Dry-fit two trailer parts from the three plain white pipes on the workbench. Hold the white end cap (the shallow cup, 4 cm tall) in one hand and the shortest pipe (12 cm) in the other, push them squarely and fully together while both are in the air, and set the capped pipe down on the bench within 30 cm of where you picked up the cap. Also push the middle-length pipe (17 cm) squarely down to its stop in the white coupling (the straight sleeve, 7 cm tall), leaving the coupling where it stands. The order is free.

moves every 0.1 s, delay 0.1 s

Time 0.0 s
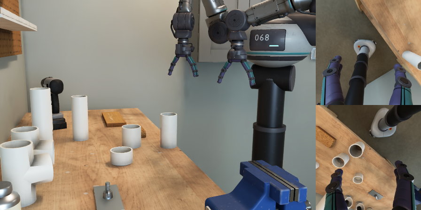C511 R520529530500600500586500448083t500450596i508549597m492549597e533438554 L555532488500600500414500552083t500550596i508451597m492451597e604473465

hold
R500500499
R498501496498501500500
R496503489494502500500
R493505482490503499500e484508504
R491507475485505498500e477512506
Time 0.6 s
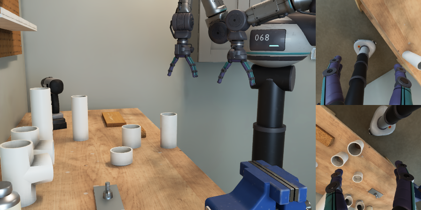C511 R519530527500600496585498447083t500450596i508549597m492549597e531439553 L555532488500600500414500552083t500550596i508451597m492451597e604473465

R488508468481508497500e474516506
R485507463477510496500e471521507
R482506459474513495500e468526510
R479504458471517492500e468532513
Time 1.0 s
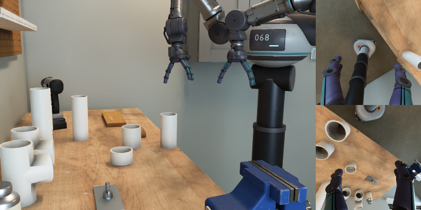C511 R514533514502595470578479441083t500450596i508549597m492549597e521445556 L555532488500600500414500552083t500550596i508451597m492451597e604473465

R475501460468522488500e469537516
R469498465466527485500e471541521
R464494473465532480500e476544523
R457490482465537474500e482545526
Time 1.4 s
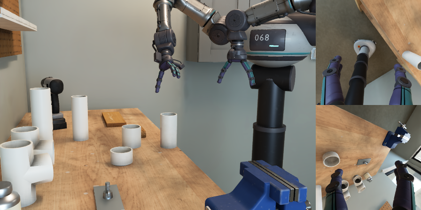C511 R505534498501576435557446438083t500450596i508549597m492549597e507461563 L555532488500600500414500552083t500550596i508451597m492451597e604473465

R450487494463540468500e488545530
R444487508461543463500e494546532
R440490522460544461500e500546532
R438495537459544462500e505543531
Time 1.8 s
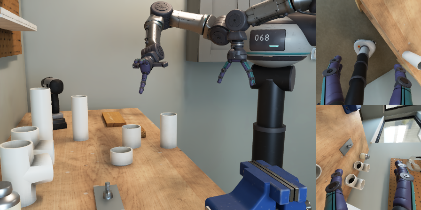C511 R481528493474531409485405472083t500450596i508549597m492549597e502480575 L555532488500600500414500552083t500550596i508451597m492451597e604473465

R440501552458542465500e511541530
R446507564458540470500e515538529
R455512571460538475500e519534527
R464516575464535480500e520529523
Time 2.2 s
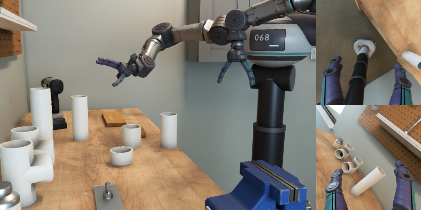C511 R455528513429504429446432550083t500450596i508549597m492549597e506498588 L555532488500600500414500552083t500550596i508451597m492451597e604473465

R474518573468532485500e520523520
R483517568472528489500e519520516
R491516559477524493500e517516513
R496513547482519496500e513512509
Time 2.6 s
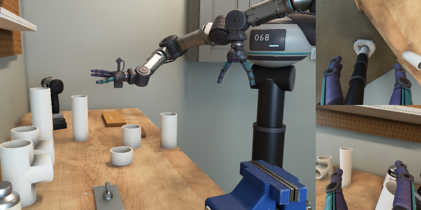C511 R443535545405500470470480593083t500450596i508549597m492549597e514509596 L555532488500600500414500552083t500550596i508451597m492451597e604473465

R499510533488513498500
R500505519493508499500
hold
R500500501
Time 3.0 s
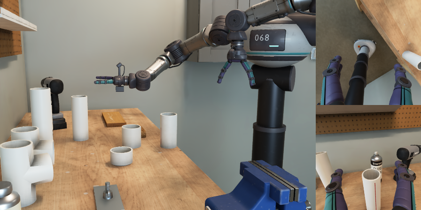C511 R441540561400500491491500600083t500450596i508549597m492549597e519513599 L555532488500600500414500552083t500550596i508451597m492451597e604473465

hold
hold
hold
R501503500e500503500 L501503500e500504500
R501510500e500509500 L501510500e500510500
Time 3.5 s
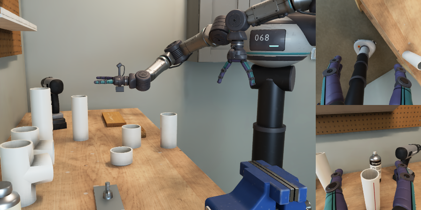C511 R441540561400500491491500600083t500450596i508549597m492549597e519513599 L555532488500600500414500552083t500550596i508451597m492451597e604473465

R500518500e499516500 L500518500e500517500
R500523500e499522499 L500523500e499522500
R500526500e500524498 L500526500e499524500
R500524500e500522499 L500524500e499522500
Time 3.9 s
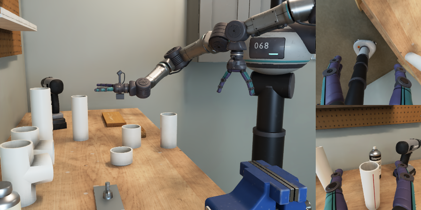C511 R442548561400500491491500600083t500450596i508549597m492549597e519519599 L555540488500600500414500552083t500550596i508451597m492451597e604480465

R500521500e500521500 L500521500e500521500
R500519500e500520501 L500519500e501520500
R500520500e500521500 L501520500e501521500
R500521499e500521500 L501520500e500521500
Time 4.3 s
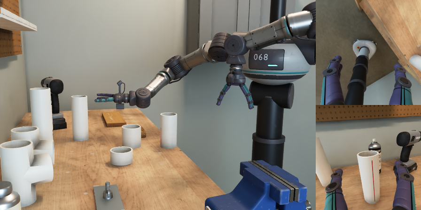C511 R441558561400500491491500600083t500450596i508549597m492549597e519529599 L555550488500600500414500552083t500550596i508451597m492451597e604489465

R500521500e500521500 L500521500e500521500
R500520500e500521500 L500521500e500521500
R501518500e501520501 L500518500e500520500
R501513500e501517503 L500513500e501517500
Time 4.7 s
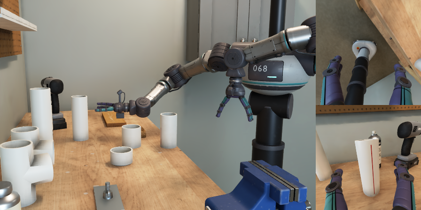C511 R441567561400500491491500600083t500450596i508549597m492549597e518538599 L555559488500600500414500552083t500550596i508451597m492451597e604499465

R500506500e500509502
hold
hold
hold
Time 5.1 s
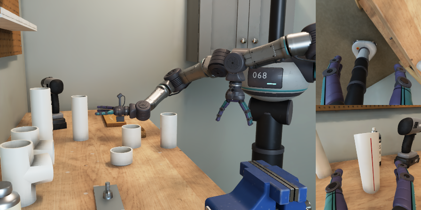C511 R441569561400500491491500600083t500450596i508549597m492549597e519543600 L555561488500600500414500552083t500550596i508451597m492451597e604503465

hold
hold
Re496493499
Re490484497
Re487479495
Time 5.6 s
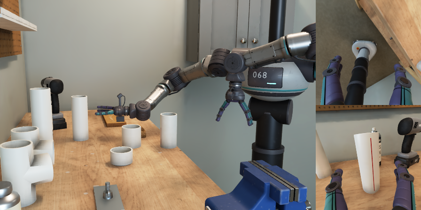C511 R441569561400500491491500600083t500450596i508549597m492549597e518541599 L555561488500600500414500552083t500550596i508451597m492451597e604503465

Re487481493
Re489482493
R499500500t500502500i500498500m500498500e490485492
R494501499t500505500i500495500m500495500e490490489
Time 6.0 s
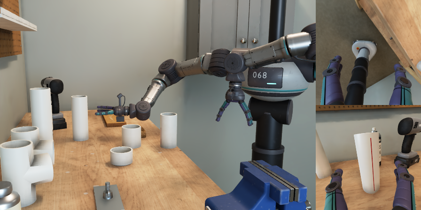C511 R441569561400500491491500600083t500450596i508549597m492549597e513533597 L555561488500600500414500552083t500550596i508451597m492451597e604503465

R486500498500500499500e488490485
R478500498t500505501i500496501m500496501e480484472
R472500499t500520502i500485502m500485502e475479457
R470499498t500501500i500499500m500499500
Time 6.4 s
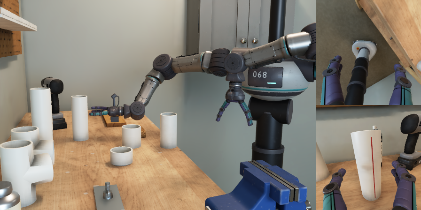C511 R436570561400501491491500600078t500455596i508544597m492544597e507528589 L555561488500600500414500552083t500550596i508451597m492451597e604503465

R472498497t500512501i500490501m500490501
R476500497t500491498i500507498m500507498
R480500498
R485500498
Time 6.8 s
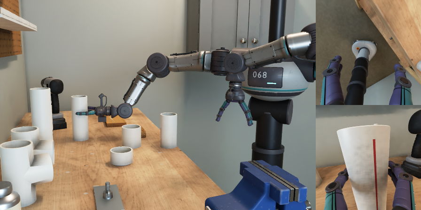C511 R423569559400500491491500600065t500462598i508538598m492538598e500525573 L555561488500600500414500552083t500550596i508451597m492451597e604503465

R490500499
hold
hold
hold
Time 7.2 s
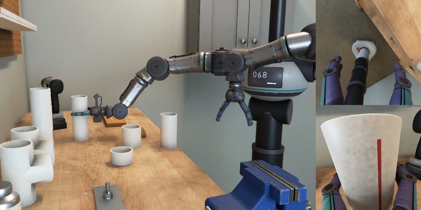C511 R419569559400500491491500600076t500456596i508544597m492544597e499528568 L555561488500600500414500552083t500550596i508451597m492451597e604503465

hold
Rt500502500i500498500m500498500
Rt500506500i500495500m500495500
Rt500505500i500495500m500495500
Ri500495500m500495500
Rt500502500i500495500m500495500
Ri500495500m500495500
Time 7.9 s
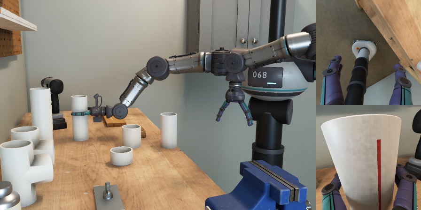C511 R419569559400500491491500600066t500461596i508538597m492538597e499528568 L555561488500600500414500552083t500550596i508451597m492451597e604503465

Rt500502500i500495500m500495500
Rt500503500i500495500m500495500
Rt500503500i500495500m500495500
Rt500503500i500495500m500495500
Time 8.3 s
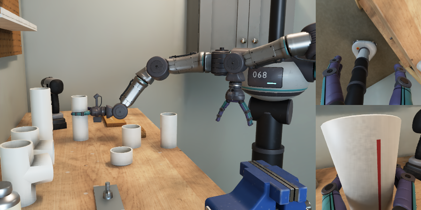C511 R419569559400500491491500600057t500464596i508532597m492532597e499528568 L555561488500600500414500552083t500550596i508451597m492451597e604503465

Rt500503500i500495500m500495500
Rt500504500i500495500m500495500
Rt500504500i500495500m500495500
Rt500504500i500495500m500495500
